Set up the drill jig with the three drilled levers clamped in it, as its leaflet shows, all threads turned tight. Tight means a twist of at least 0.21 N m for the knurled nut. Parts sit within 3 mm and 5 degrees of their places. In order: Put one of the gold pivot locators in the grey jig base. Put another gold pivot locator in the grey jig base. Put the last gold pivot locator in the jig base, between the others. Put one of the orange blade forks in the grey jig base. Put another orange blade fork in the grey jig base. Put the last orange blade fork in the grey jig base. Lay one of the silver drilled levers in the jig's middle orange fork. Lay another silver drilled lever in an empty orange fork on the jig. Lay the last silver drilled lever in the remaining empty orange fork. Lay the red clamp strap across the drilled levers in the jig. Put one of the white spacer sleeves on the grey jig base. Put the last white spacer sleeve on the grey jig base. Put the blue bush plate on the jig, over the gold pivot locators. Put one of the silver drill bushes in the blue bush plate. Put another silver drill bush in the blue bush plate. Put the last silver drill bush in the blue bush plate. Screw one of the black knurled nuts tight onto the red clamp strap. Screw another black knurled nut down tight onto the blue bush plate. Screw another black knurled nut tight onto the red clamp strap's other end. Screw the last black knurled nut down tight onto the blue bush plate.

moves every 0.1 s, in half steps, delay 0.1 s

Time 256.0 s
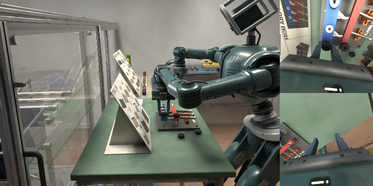C514 R560595651501600500544500590057e626550685 L527607554501600500600499490029e544563481

L503500500500502500500
L503500500500524500500
L503500500501556499500
L503500500501586499500
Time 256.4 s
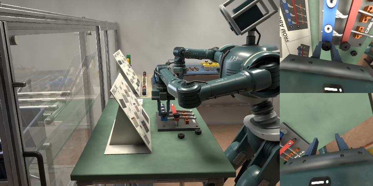C514 R560595651501600500544500590057e626550685 L527607554500600500598500479028e544563481

L503500500501608499500e499486496
L503500500501620499500
L504500499501624499500
L504500499500624497500
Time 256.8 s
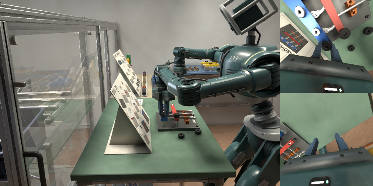C514 R560595651501600500544500590057e626550685 L526607554500600500556500417028e543561480

L504500499500624497500
L506500497500624497500e499488499
L506500497500622497500
L506500494500622497500
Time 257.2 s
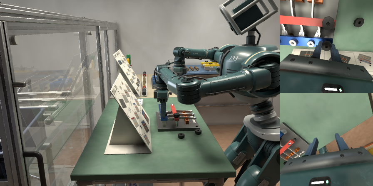C514 R560595651501600500544500590057e626550684 L526607554500600500471500404028e543559480

L506500494500624497500
L506500494499624496500
L504500493499624496500e499486499
L504500493499622496500
